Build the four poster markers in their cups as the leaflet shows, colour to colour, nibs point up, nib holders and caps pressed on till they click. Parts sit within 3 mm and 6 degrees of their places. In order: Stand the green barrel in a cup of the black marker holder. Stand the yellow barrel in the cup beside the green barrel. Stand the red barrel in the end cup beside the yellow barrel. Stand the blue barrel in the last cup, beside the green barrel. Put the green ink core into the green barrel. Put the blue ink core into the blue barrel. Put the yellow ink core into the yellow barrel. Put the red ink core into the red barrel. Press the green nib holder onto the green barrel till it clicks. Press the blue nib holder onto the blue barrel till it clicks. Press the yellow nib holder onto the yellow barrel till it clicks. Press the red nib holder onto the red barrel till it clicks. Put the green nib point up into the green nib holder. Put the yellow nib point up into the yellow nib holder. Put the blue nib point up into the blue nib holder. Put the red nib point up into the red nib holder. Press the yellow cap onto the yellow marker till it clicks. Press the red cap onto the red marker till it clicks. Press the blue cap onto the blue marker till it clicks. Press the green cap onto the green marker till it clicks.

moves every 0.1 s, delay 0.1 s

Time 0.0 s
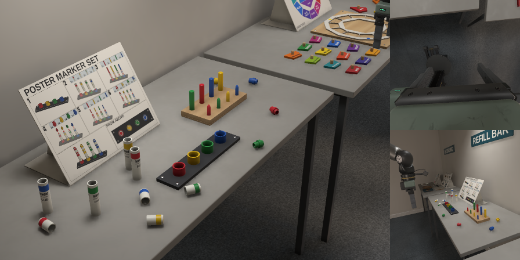C530 R643656657500600500559500581110e660563576

hold
B501500504
B505500514
B510500528
B514500542
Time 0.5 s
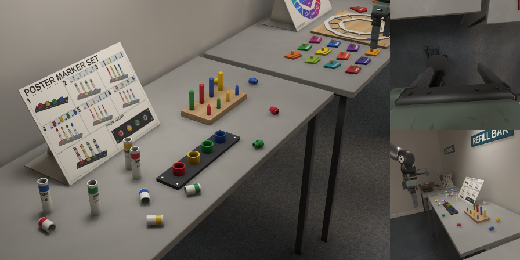C530 R639656657500600500556500583110e659563576

B518499554
B521498562
B523497568
B524496571
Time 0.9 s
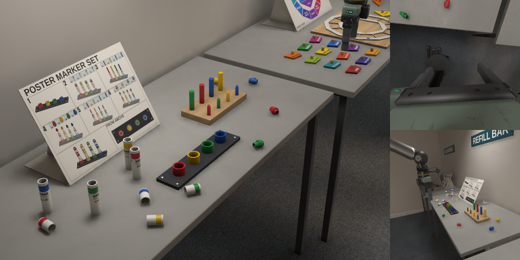C530 R612657654500600500541500591110e647563578

B524495571
B522493568
B520492562
B517493554
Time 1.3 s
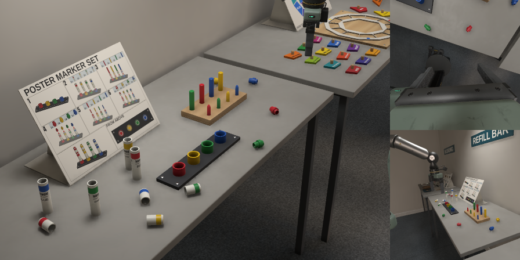C530 R581657646500600500520500598110e631563579

B513494543
B509496531
B505498517
hold
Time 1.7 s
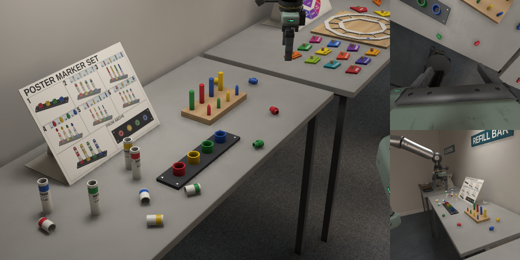C530 R565657639500600500508500600110e622563578

hold
hold
hold
hold
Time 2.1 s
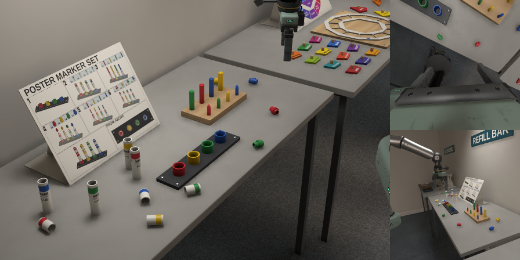C530 R565656639500600500508500600110e622563578

R500502500
R500507500e500507500
R500514500e500515500
R500520500e500520500
R500525500e499521501
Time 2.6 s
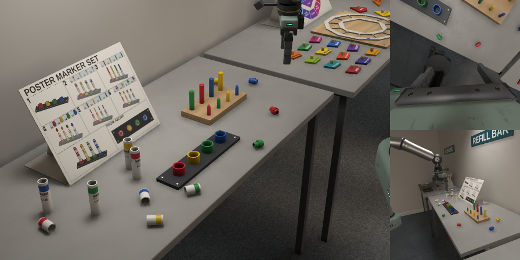C530 R565660639500600500508500600110e622566578

R500525500e499521501
R500520500e500520500
R500519500e500520500
R500519500e500520500
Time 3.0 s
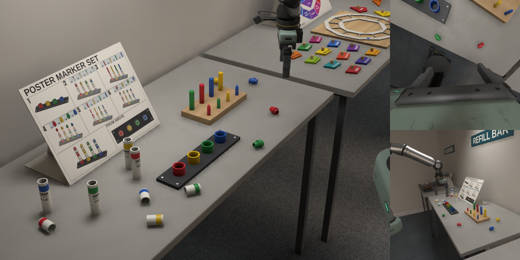C530 R565671639500600500508500600110e621576579

R500520500e500520500
R500519500e500520500
R500514500e501519499
R500506500e502512498
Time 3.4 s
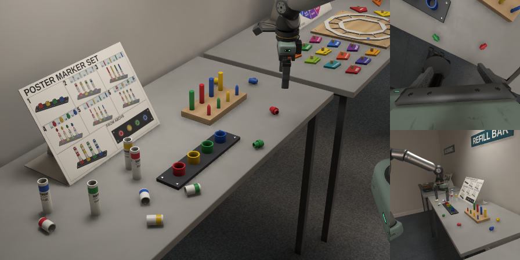C530 R565678639500600500508500600110e621585579

hold
R500501500
hold
hold
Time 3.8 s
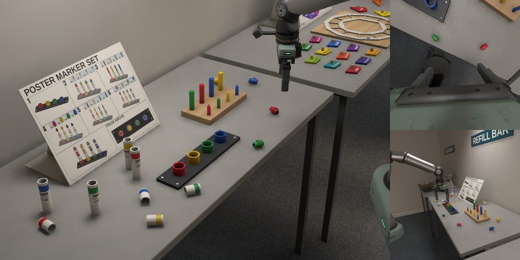C530 R565681639500600500508500600110e622588578

R492493493
R482486485500500501460
R470486476500499503460
R462490470500499504460
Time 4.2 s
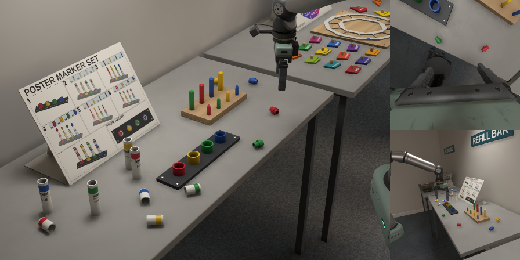C530 R561678636500600500508500600101e622587577

R459494467500499505477
R458497466500499507500
R458498466500498507500
R457499466499498507500
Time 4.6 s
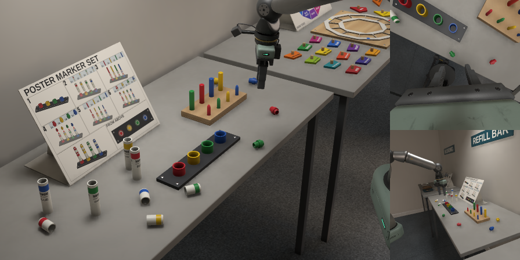C530 R543675622492600500507500600049e619587574

R457500466499499507500
R458500466500499507500
R458501466500498507500
R458502467500498508500
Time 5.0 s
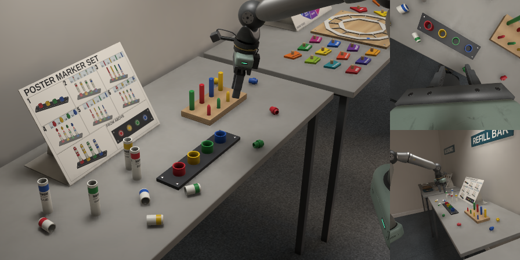C530 R523675607482598500504501600049e613589573

R458503466500499508500
R458503466500499507500
R457504467500498507500
R458505466499498507500
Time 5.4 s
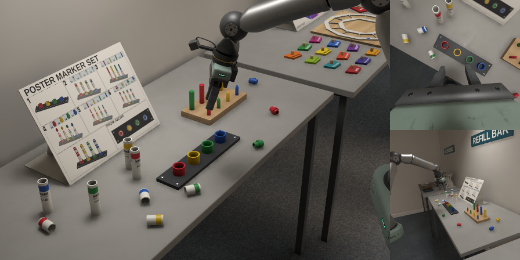C530 R504676593471596500502501600049e604592571

R458505466499499507500
R457506467500499507500
R458507467500498507500
R458507467500498508500
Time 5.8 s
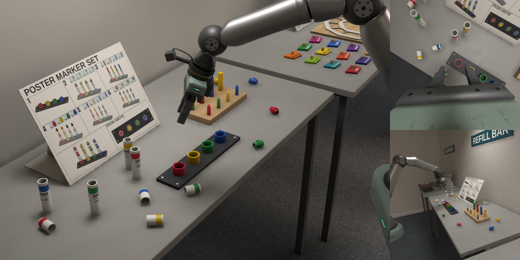C530 R484678578462592499500501600049e593598569

R458507467500499508500
R458509467500499507500
R458510468500499507500
R458512469500499508500
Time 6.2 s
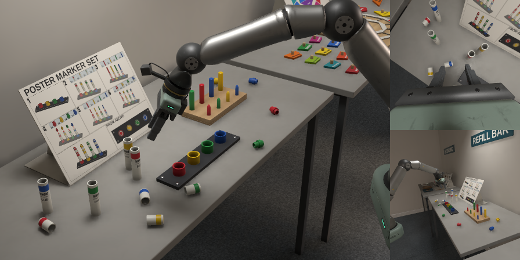C530 R465682564452588498497501600049e580607564

R458513469500498508500
R458515470500498507500
R459519472500499506500
R462523474500499506500
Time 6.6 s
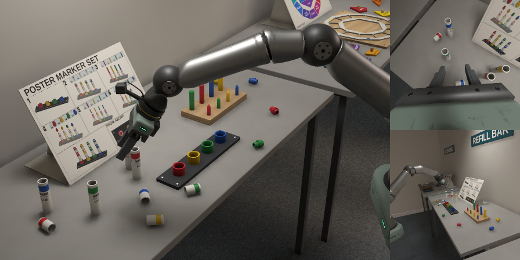C530 R446687550443582497495500600049e567620557

R472524482
R482521490500500502500
R491512497
hold
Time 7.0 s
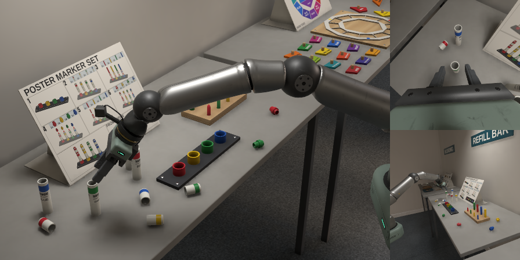C530 R433697542439579496494500600049e557637552

hold
hold
R497510500
R495519500
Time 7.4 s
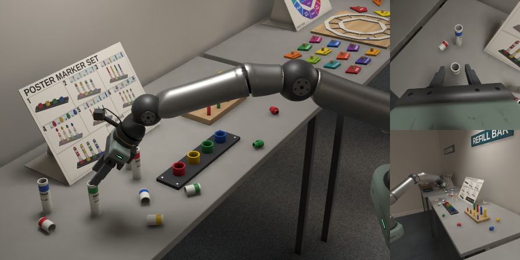C530 R432698541439579496494500600049e557638552

R494523499
R495518499
R497512500
R498506500
